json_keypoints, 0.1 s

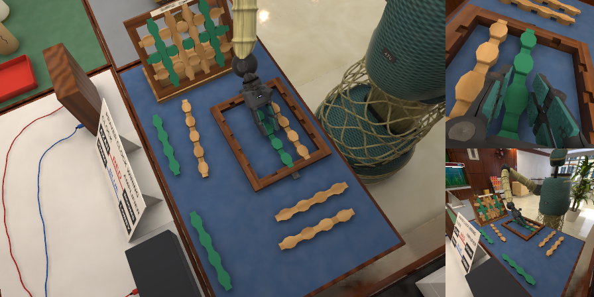R 657 -16 40, 3 78 -63, 100 -4 0, 33. Camera 978 395 1036, -13 -39 -91, -88 47 -7
{"arm": {"points": [653.0, -109.2, 115.5, 630.8, -15.1, 39.7, 683.6, -17.3, 40.0]}}

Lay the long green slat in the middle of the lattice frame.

{"arm": {"points": [652.9, -109.8, 115.4, 622.5, -15.3, 39.5, 691.8, -18.2, 39.8]}}
